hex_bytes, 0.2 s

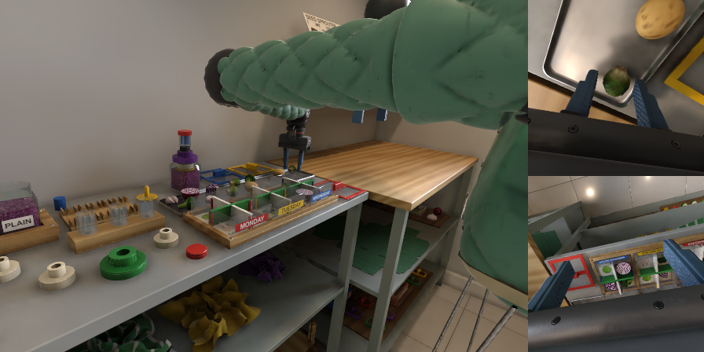R 240 55 688, 0 100 0, -69 0 -73, 110. L 126 296 1119, 0 100 0, -89 0 45, 44. Base. Camera 1164, 2 29 96, 100 -6 0

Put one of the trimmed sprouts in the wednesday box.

8048007FE8008008000007FB7FB816800800800994800800800
